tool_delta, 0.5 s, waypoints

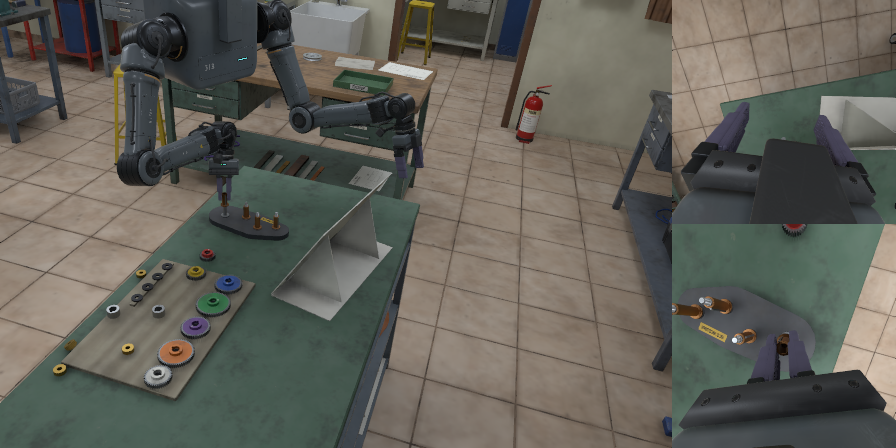R -292 937 1590, 6 93 -37, -99 0 -15, 17. L 312 805 1623, 27 94 -21, -61 0 -79, 94. Base. Camera 1031, 4 54 84, 100 -8 0

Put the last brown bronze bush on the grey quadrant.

R495501513500499500483 L500500500500500500500 B500500500
